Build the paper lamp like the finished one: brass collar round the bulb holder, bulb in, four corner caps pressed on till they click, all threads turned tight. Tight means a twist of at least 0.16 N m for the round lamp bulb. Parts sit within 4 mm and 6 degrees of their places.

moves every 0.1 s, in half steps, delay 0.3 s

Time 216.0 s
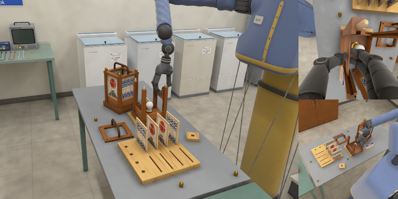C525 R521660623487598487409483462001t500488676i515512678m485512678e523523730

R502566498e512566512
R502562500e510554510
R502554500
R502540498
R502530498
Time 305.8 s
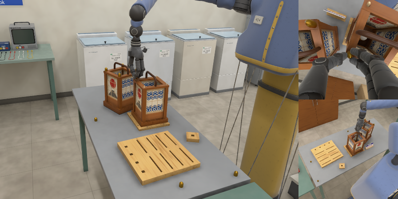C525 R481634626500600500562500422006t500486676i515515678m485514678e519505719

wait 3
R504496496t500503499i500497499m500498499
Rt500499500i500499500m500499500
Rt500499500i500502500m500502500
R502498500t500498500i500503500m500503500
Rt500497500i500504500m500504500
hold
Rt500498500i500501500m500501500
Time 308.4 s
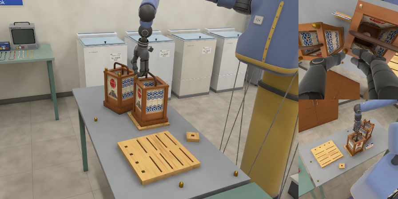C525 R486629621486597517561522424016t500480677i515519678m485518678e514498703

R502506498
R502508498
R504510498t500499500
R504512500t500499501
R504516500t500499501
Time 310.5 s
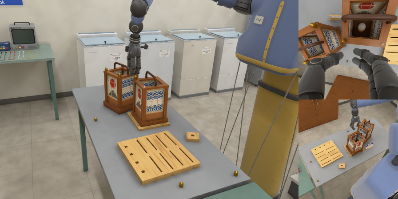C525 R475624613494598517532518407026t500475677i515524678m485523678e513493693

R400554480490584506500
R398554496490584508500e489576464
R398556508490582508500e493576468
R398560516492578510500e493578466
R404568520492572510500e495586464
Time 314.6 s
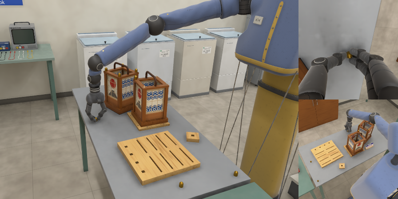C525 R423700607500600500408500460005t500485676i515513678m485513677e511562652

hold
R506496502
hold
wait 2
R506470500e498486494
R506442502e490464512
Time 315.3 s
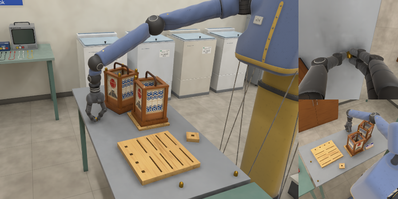C525 R423700608500600500408500460005t500485676i515513677m485512677e511562652

R504408502e486446526
R508392502e487442532
R506376500e488434528
R506372500e490430522
R516372500500498498500
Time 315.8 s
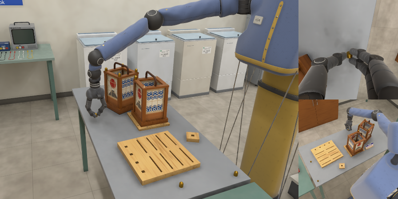C525 R424690608500600500408500460005t500485676i515513677m485512677e509553659

R528374500500494498500
R550382501502486498500
R570392499502480498500
R592410500500474498500e509442564
R606426502500470498500
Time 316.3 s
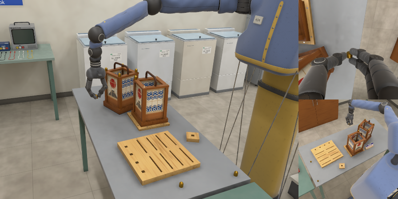C525 R426658608499600500409499458005t500485676i515513677m485512677e506532674

R616438500500468498500
R620446500502468496500
R622448500502466496500e513474546
R620448498500466496500e515468546
R620446498500466498500
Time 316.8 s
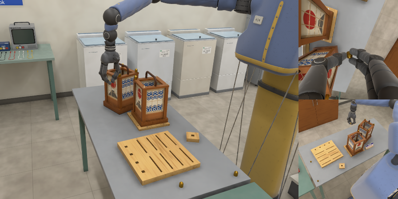C525 R449636608498600500421498438005t500485676i515513677m485512677e509517694

R620448500500466498500
R620448500502466496500
R620448500502468496500e512476524
R620448498502466496500e510474518
R620446498500466498500e512476520
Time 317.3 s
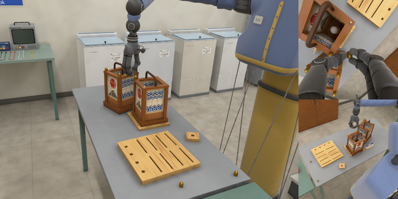C525 R480623608498600500444499417005t500485676i515513677m485512677e514509708

R620448500500466498500e512476516
R618456500502468496500i500492497m500495498e508472510
R606486498502470496500e504462494
R590524498502474498500e502450482
R556554499502484498500e498468478
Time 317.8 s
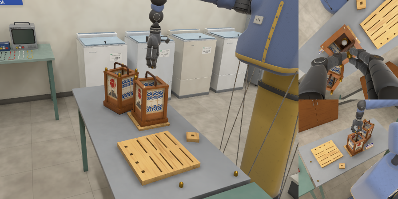C525 R510609609498600499471499404005t500485676i515513677m485512677e517502714

R524566498e492508486
R506570500e490532496
R502566500498500498500e492538498
R502550498e494534500
R506532498
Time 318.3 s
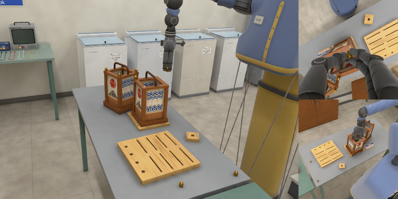C525 R528616608499600501488500401005t500485676i515513677m485512677e517494708

R506514498
hold
hold
hold
hold
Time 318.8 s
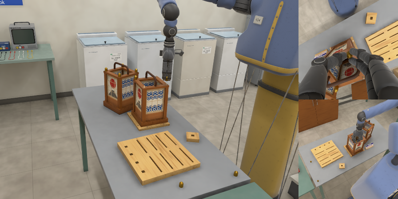C525 R528629609500600500488500401005t500485676i515513677m485512677e515501707

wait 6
R502498498
hold
R502498498
hold
hold
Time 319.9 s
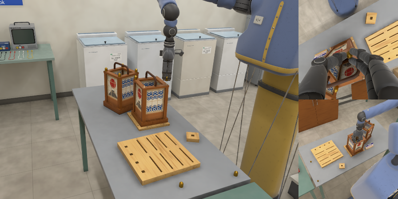C525 R528629609500600500488500401005t500485676i515513677m485512677e515501707

R504498498
R502500494
R500502492t500507498i500491496
R500504494
R502504496
R502506498t500506498i500493497m500496499
R502506500t500504498i500494497m500498499
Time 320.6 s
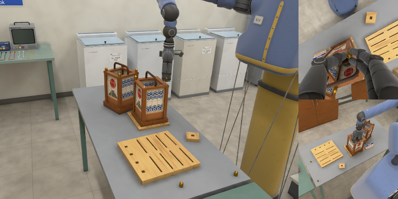C525 R528630607500600500488500401005t500485676i515512677m485512677e514501706

R504506500i500494498
R504506500
R504508498
R502508498
R502506498
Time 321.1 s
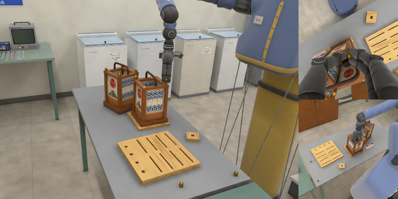C525 R528632607500600500488500401006t500484676i515512677m485512677e514503705

R504506500
hold
hold
hold
hold
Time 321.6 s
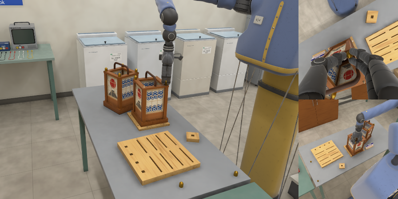C525 R528635607500600500488500401006t500484676i515512677m485512677e514505705

R502498498t500503499i500497499m500499500
Rt500501500i500499500m500500501
Rt500498500i500502500m500502500
Rt500497500i500503500m500503500
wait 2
Ri500501500
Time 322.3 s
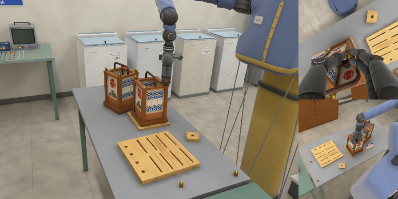C525 R528635607500600500488500401008t500483676i515514677m485513678e514505705

hold
R504496498
R504494498
R504492498504500500500i500501500m500502500
R504488498510500498500i500502500
R502482494516500498500m500502500
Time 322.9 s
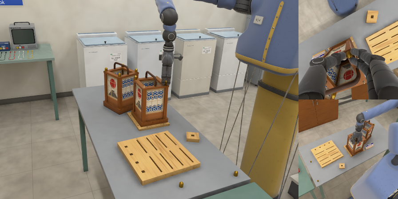C525 R528635607500600500488500401012t500481676i515516677m485516678e514505705

R500480486518500498500t500499500
R500480480518500498500m500501500e487472428
R502484478518500498500e489464422
R500488478516500498500e493466422
R500494480514500498500e497472428
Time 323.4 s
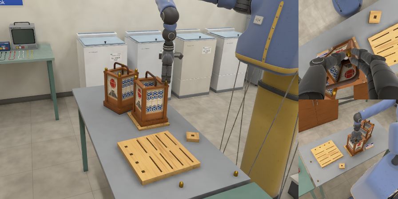C525 R527632606501600509488509401015t500481676i515518678m485518678e511501695

R500498484510500500500i500501500e499480446
hold
R502502498
R502506502
R504508500
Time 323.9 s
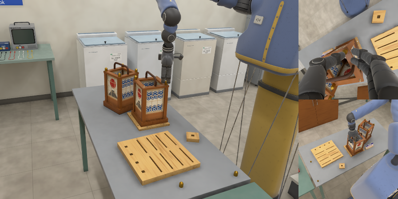C525 R527630601503598522489522403016t500480676i515518678m485518678e510493676

R504508498
R504512498
R502516498t500499501
R502518500
R502520500t500499502
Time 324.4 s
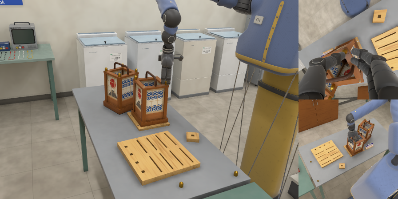C525 R527631601503597523489523403015t500481676i515519678m485518678e510493674

R504522500
Rt500499503
hold
hold
R504506504t500499503
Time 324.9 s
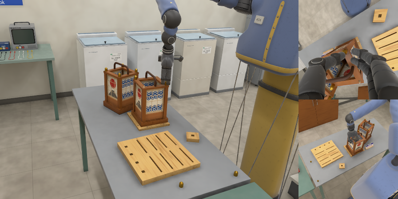C525 R527631601502597524488524404016t500480675i515519678m485518678e509494673

R504488504t500494503i500505500m500505500
R504468502t500493502e508478524
R506450496t500493501e514448508
R511452470t500499499e512442476
R513472440496500500500t500501498e507466450
